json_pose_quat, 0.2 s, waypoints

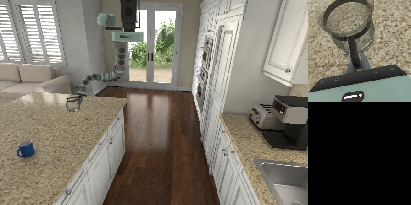R 589 142 983, 22 46 -86, 90 -43 0, 16. Base. Camera -219 1932 1784, -3 -92 -40, -100 2 3
{"arm": {"position": [0.589, 0.142, 0.983], "rotation": [0.140, -0.815, -0.516, -0.223], "gripper": 0.016}, "base": [0.000, 0.000, 0.000]}

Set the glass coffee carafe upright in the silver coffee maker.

{"arm": {"position": [0.590, 0.143, 1.005], "rotation": [0.140, -0.815, -0.516, -0.225], "gripper": 0.000}}
